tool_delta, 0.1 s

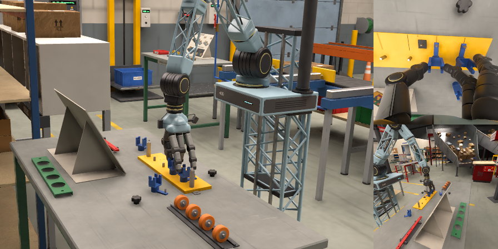R -32 570 1635, 0 100 -1, 49 -1 -87, 34, tips 0 -29 176, 30 96 176, 0 28 178, -30 95 176. Base. Camera 645, 1 26 97, 100 -3 0

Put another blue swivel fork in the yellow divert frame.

R500500500500500500499t500499500i500500500m500499499r500500500 B500500500
